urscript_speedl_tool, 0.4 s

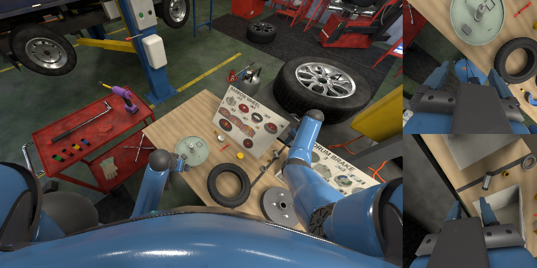R 534 762 432, 2 100 0, -89 2 -46, 45. L -113 672 238, 10 96 24, 97 -4 -22, 94. Base. Camera 892, 0 85 53, 100 0 0

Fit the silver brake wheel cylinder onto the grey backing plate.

speedl(in_tool([0.024, 0.087, 0.099, -0.04, 0.02, 0.62]), a=5) # right
rq_move(132) # right
speedl(in_tool([0.000, 0.000, 0.000, 0.00, 0.00, 0.00]), a=5) # left
rq_move(0) # left
set_base([0.000, 0.000, 0.000])
